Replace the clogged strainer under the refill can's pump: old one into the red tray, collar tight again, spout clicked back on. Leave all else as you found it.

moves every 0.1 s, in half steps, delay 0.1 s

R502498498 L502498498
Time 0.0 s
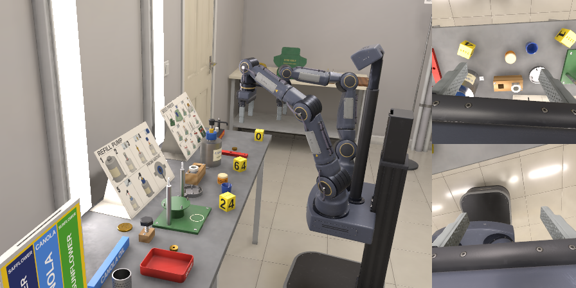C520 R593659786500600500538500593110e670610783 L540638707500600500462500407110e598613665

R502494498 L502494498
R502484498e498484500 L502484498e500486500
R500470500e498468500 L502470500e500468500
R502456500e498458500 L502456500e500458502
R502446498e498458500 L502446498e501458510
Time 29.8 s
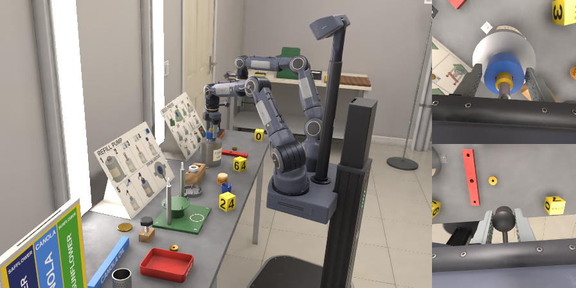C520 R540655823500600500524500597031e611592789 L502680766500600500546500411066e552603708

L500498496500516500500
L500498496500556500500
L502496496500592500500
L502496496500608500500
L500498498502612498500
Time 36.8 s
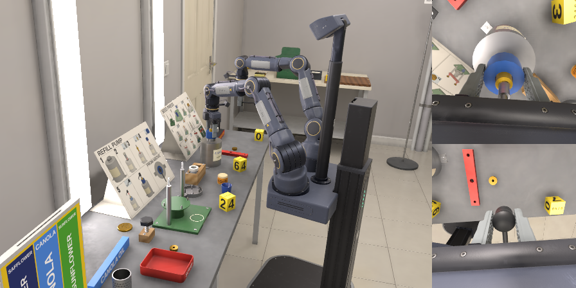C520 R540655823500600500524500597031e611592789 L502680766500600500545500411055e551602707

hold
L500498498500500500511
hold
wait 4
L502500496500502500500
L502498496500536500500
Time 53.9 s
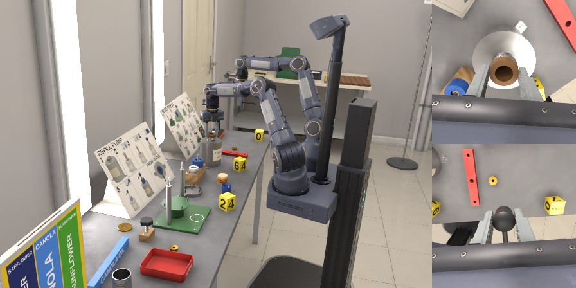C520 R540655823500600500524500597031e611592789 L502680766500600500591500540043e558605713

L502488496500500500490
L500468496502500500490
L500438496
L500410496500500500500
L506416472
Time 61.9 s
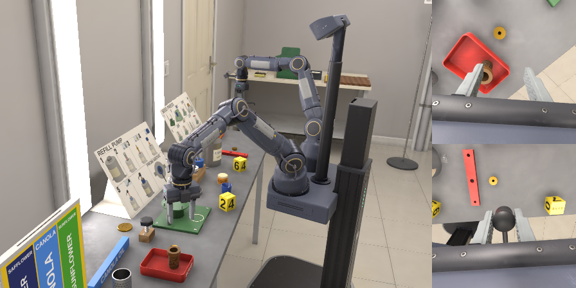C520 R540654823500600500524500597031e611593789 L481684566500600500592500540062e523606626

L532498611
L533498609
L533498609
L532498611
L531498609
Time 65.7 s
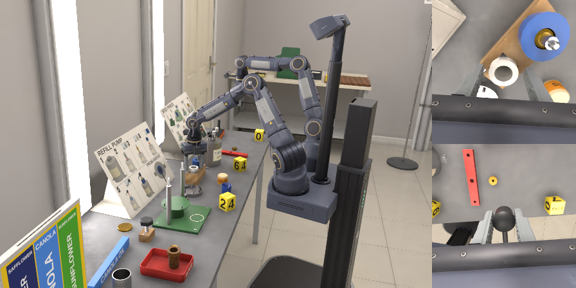C520 R540654823500600500524500597031e611592789 L483702710500600500591500540062e547599701

hold
L502498498500500500460
L502498498500500500460
L502498498500500500460
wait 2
L500500498500500500460
L500500498500500500490
L500500498500500500490
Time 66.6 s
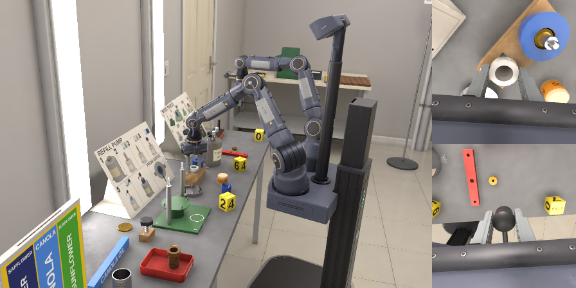C520 R540654823500600500524500597031e611592789 L483702710501600500591500540043e547599701

L500488498500500500490
L500470498
L500442498
L502416498
L502400500
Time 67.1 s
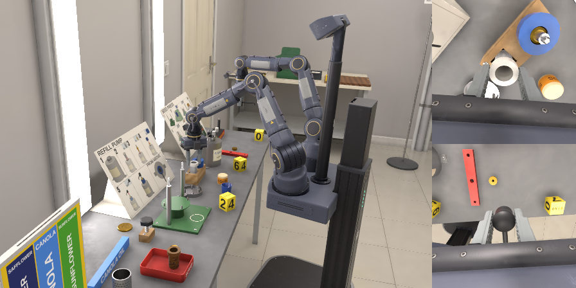C520 R540655823500600500524500597031e611592789 L483694710500600500591500540043e549597699

L503390506
L508394521
L515404539500500500500
L523420560
L529438579
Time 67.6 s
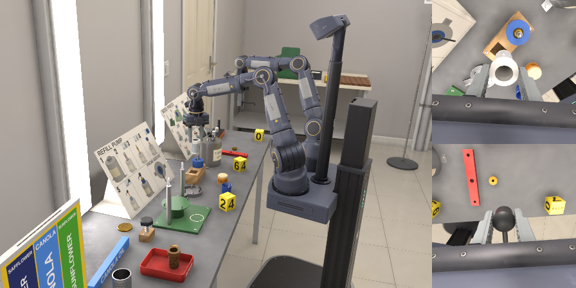C520 R540654823500600500524500597031e611592789 L485668717500600500591500540043e557590694

L534458593
L536478599
L535488601e512530547
L535492601
L537494604
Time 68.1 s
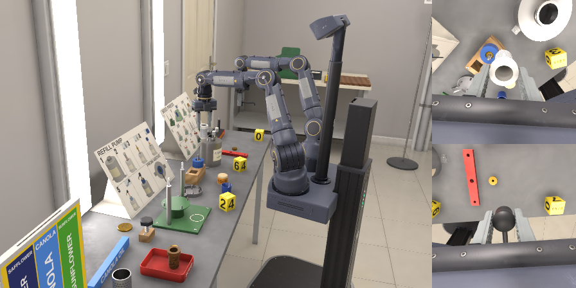C520 R540655823500600500524500597031e611592789 L494660742500600499591500540043e562594702

L537498602
L532508589
L524522566
L515524537
L507512515
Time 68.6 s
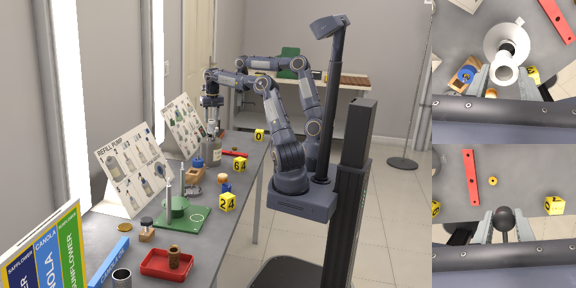C520 R540655823500600500524500597031e611592789 L502662765501600499592500540043e561604713

hold
hold
hold
hold
L500512496
L498528496
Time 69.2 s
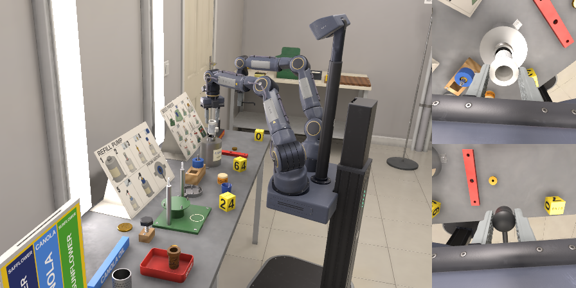C520 R540655823500600500524500597031e611592789 L502663766500600500592500540043e561605714

L500540496
L500546496
L502550496
L502548498
L502540498
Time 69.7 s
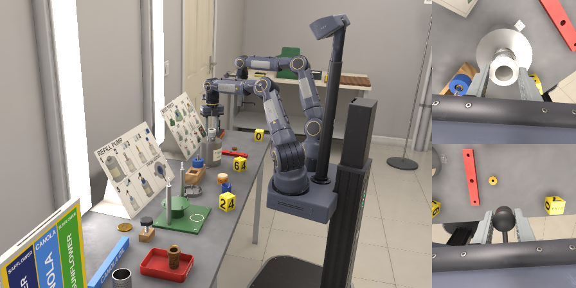C520 R540655823500600500524500597031e611592789 L502675766501600500591500540043e562607716

L500526496
L500512496
hold
hold
L500500498500500500513
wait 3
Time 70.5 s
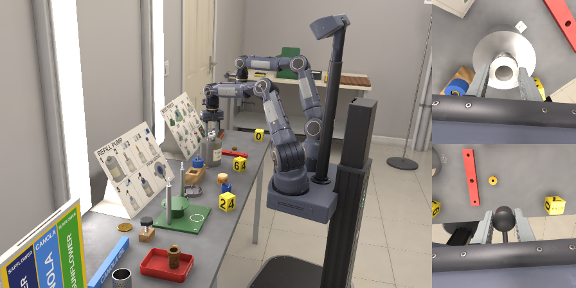C520 R540655823500600500524500597031e611592789 L502680766501600500592499540043e562608717

hold
hold
L502482496
L500456496e502494496
L494440477e501482486
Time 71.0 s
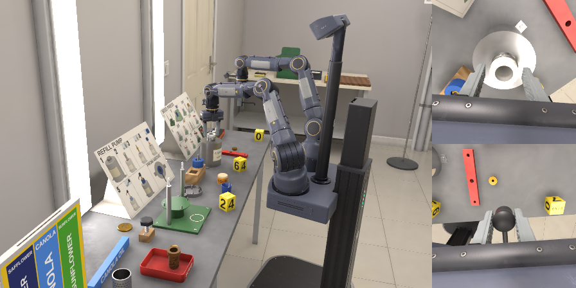C520 R540655823500600500524500597031e611592789 L502679766501600500592500540056e562608717

L481446444e498470472
L469468413
L463492398
L461508394
L463516396
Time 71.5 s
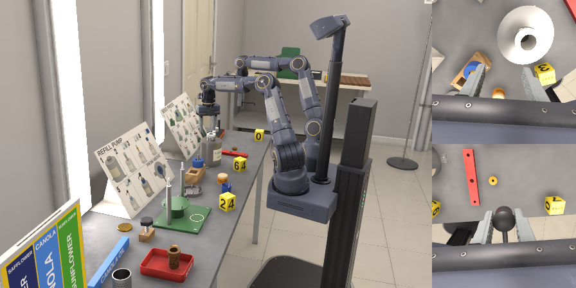C520 R540654823500600500524500597031e611592789 L496670751501600500591499540056e562600709

L464532401
L471556417
L481580440
L491594469
L497586488
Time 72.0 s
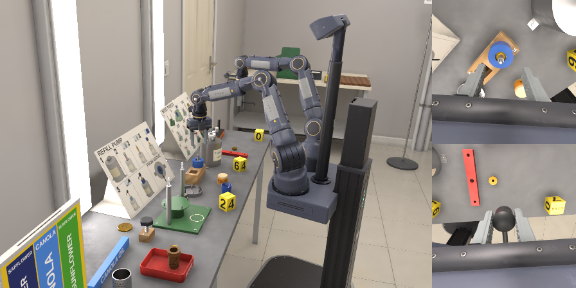C520 R540654823500600500524500597031e611592789 L488682728501600500591499540056e557596703

L500568496
L502540498
L502516498
hold
hold
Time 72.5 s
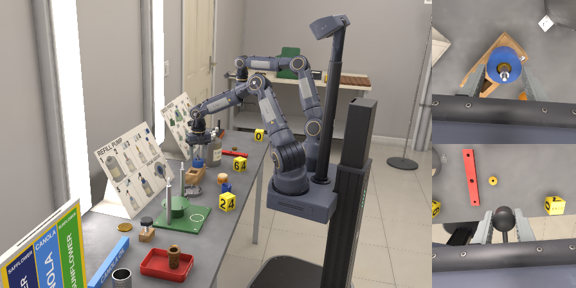C520 R540655823500600500524500597031e611592789 L487697727501600500591500540056e553601707

L500498498500500500460
L500498500500500500460
L502500500500500500460
hold
L502498498502500502460
hold
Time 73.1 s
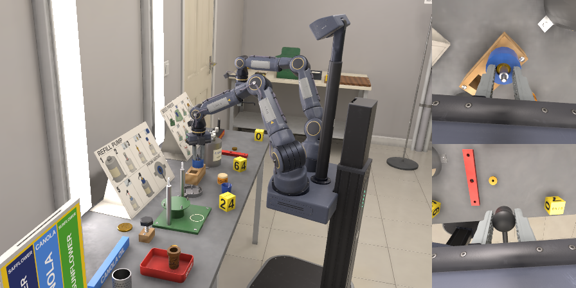C520 R540655823500600500524500597031e611592789 L487697727501600500592500540019e553601707

L500498498500500500500
hold
L500496498
L500480496e506498501
L500458498
